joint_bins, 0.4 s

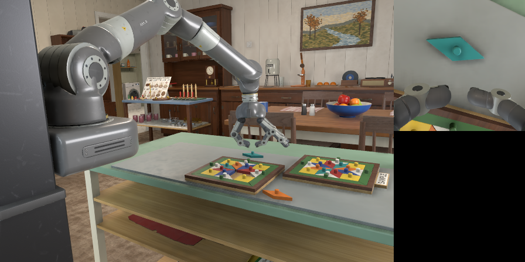R joints -16 59 -32 75 13 63 29, 729 -49 64, 1 -5 -100, 40 -91 5, 18, tips 0 -22 158, 30 125 157, 0 20 160, -30 124 157. Torso joints 737. Base. Camera -268 -619 357, 75 64 -19, 64 -77 -4

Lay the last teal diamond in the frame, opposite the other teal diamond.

130 150 128 93 125 142 139 31 128 128 128 128 128 128 128 128 128 128 128 128 128 128 128 128
